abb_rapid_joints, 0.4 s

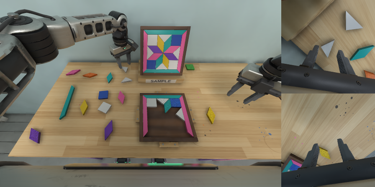R joints 55 88 -57 121 -92 89 -108, 330 -380 952, -1 0 -100, -63 -78 0, 47. L joints 88 10 -100 49 -84 81 -103, 578 91 906, -1 0 -100, -62 79 0, 47. Torso joints 421. Base. Head 0 55. Camera 112 0 1283, 57 0 -82, 0 -100 0
T_ROB_R: MoveAbsJ [55.4,88.2,-57.5,121.2,-91.8,88.9,-108.5], vmax, fine, tool0;
T_ROB_R: g_MoveTo 47.4;
T_ROB_L: MoveAbsJ [87.9,10.1,-100.1,49.3,-84.3,81.0,-102.9], vmax, fine, tool0;
T_ROB_L: g_MoveTo 47.2;
Set_torso [420.5];
Set_base [0.0,0.0,0.0];
Set_head [0.1,55.0];

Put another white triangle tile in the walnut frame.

T_ROB_L: MoveAbsJ [87.4,8.6,-99.9,46.0,-84.5,80.8,-108.8], vmax, fine, tool0;
Set_base [-0.1,0.0,0.0];
